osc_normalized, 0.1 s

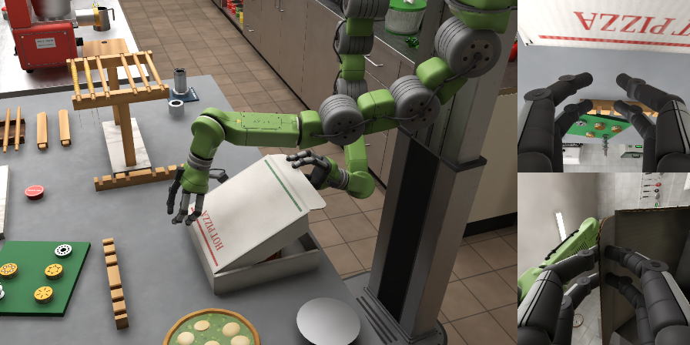R 387 -11 1040, 88 -6 47, 47 -3 -88, 0, tips 19 -6 147, 18 7 146, -18 7 146, -18 -6 146. L 706 -6 972, 37 0 -93, 3 100 1, 26, tips 18 21 146, 18 -21 146, -18 -21 146, -18 21 146. Base. Camera 978 1030 1826, -35 -75 -56, -91 41 2

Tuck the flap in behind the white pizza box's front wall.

[-0.002, -0.002, -0.010, 0.003, -0.040, 0.000, 1.00, 0.000, 0.000, 0.000, 0.000, 0.000, 0.000, 0.000, 0.000, 0.000, 0.000, 0.000, 0.000, 0.006, -0.021, -0.082, -0.004, 0.009, -0.012, 0.58, 0.000, 0.000, 0.000, 0.000, 0.000, 0.000, 0.000, 0.000, 0.000, 0.000, 0.000, 0.000, 0.000, 0.000, 0.000]
